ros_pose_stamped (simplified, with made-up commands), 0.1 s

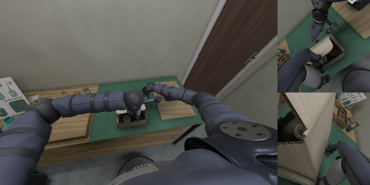R 532 -172 71, 6 -3 -100, 30 95 -1, 70, tips 13 4 124, 22 90 126, 6 89 125, -10 40 66, -22 39 59. L 343 -105 230, -34 8 -94, -92 20 35, 11, tips 15 -32 124, 23 -61 125, 6 -55 123, -10 -40 66, -21 -39 60. Base. Camera 119 -28 727, 61 -24 -76, -37 -93 0
right_pose: {position: {x: 0.5321, y: -0.1722, z: 0.0707}, orientation: {x: 0.151, y: 0.988, z: -0.012, w: 0.033}}
right_gripper: {position: 0.0699}
right_thumb: {thumb_x: 0.0130, thumb_y: 0.0045, thumb_z: 0.1245}
right_index: {index_x: 0.0219, index_y: 0.0897, index_z: 0.1256}
right_middle: {middle_x: 0.0058, middle_y: 0.0890, middle_z: 0.1253}
right_ring: {ring_x: -0.0099, ring_y: 0.0398, ring_z: 0.0659}
right_little: {little_x: -0.0215, little_y: 0.0389, little_z: 0.0594}
left_pose: {position: {x: 0.3431, y: -0.1050, z: 0.2302}, orientation: {x: 0.617, y: -0.767, z: -0.140, w: 0.107}}
left_gripper: {position: 0.0108}
left_thumb: {thumb_x: 0.0149, thumb_y: -0.0321, thumb_z: 0.1244}
left_index: {index_x: 0.0235, index_y: -0.0612, index_z: 0.1252}
left_middle: {middle_x: 0.0059, middle_y: -0.0545, middle_z: 0.1229}
left_ring: {ring_x: -0.0096, ring_y: -0.0401, ring_z: 0.0659}
left_little: {little_x: -0.0215, little_y: -0.0392, little_z: 0.0597}
base: {forward: 0.0000, left: 0.0000, turn_left: 0.000}

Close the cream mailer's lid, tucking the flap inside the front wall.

right_pose: {position: {x: 0.5300, y: -0.1691, z: 0.0757}, orientation: {x: 0.152, y: 0.984, z: -0.087, w: 0.018}}
right_gripper: {position: 0.0698}
right_thumb: {thumb_x: 0.0158, thumb_y: 0.0044, thumb_z: 0.1245}
right_index: {index_x: 0.0246, index_y: 0.0891, index_z: 0.1251}
right_middle: {middle_x: 0.0058, middle_y: 0.0892, middle_z: 0.1253}
right_ring: {ring_x: -0.0099, ring_y: 0.0400, ring_z: 0.0657}
right_little: {little_x: -0.0213, little_y: 0.0388, little_z: 0.0594}
left_pose: {position: {x: 0.3295, y: -0.1011, z: 0.1928}, orientation: {x: 0.623, y: -0.774, z: -0.086, w: 0.067}}
left_gripper: {position: 0.0206}
left_thumb: {thumb_x: 0.0147, thumb_y: -0.0317, thumb_z: 0.1245}
left_index: {index_x: 0.0235, index_y: -0.0609, index_z: 0.1255}
left_middle: {middle_x: 0.0069, middle_y: -0.0747, middle_z: 0.1274}
left_ring: {ring_x: -0.0096, ring_y: -0.0403, ring_z: 0.0659}
left_little: {little_x: -0.0213, little_y: -0.0392, little_z: 0.0597}
base: {forward: 0.0001, left: 0.0000, turn_left: 0.000}
